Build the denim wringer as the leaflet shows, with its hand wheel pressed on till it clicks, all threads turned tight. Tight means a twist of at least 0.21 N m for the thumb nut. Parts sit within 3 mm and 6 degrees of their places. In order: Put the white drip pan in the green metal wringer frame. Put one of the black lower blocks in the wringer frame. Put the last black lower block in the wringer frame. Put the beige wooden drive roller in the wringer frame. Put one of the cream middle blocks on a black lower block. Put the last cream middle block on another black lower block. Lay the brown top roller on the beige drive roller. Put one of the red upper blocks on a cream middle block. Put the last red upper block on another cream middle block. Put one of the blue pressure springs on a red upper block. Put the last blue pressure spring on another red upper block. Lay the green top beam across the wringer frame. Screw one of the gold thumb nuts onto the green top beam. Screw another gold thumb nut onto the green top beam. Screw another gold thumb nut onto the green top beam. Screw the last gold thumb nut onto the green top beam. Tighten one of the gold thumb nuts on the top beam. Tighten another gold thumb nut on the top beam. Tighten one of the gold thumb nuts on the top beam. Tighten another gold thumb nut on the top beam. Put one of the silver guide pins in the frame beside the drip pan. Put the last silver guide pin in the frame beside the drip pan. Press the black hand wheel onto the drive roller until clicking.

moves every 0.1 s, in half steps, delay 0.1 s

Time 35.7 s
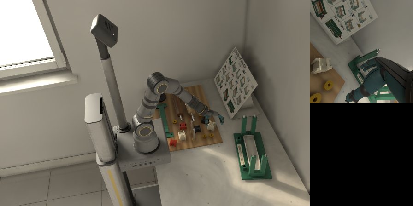C543 R537853576508598482599493509074t512496604i518583605m504583605e469749549

R385504605488490510500
R408524581490492508500
R434534556492494506500
R463528531
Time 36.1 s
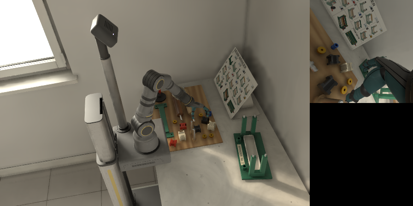C543 R520853592505597476599498514074t513496604i518583605m504583605e464747554

R484516514
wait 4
R502500498
hold
R504500498
